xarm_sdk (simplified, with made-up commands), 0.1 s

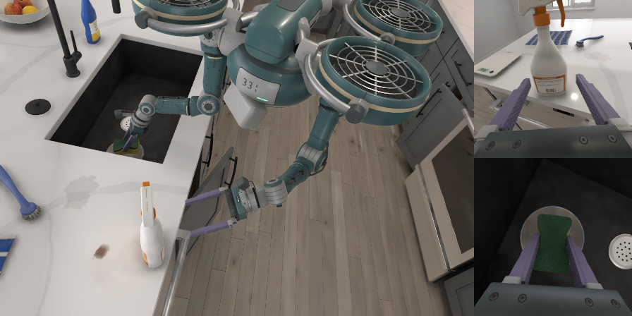R 219 -444 127, 29 -35 -89, -77 -63 0, 44. L 458 16 372, 64 -70 -30, -74 -67 0, 80. Camera 807 208 1131, -60 -19 -77, -47 87 15
right.set_servo_cartesian([218.8, -444.3, 127.1, -179.9, -26.9, -50.8])
right.set_gripper_position(470)
left.set_servo_cartesian([457.9, 16.1, 372.1, 179.6, -72.3, -47.2])
left.set_gripper_position(850)

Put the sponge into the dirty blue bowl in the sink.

right.set_servo_cartesian([219.2, -444.2, 127.6, -179.8, -26.9, -50.8])
right.set_gripper_position(445)
left.set_servo_cartesian([458.0, 16.1, 372.1, 179.7, -72.3, -47.3])
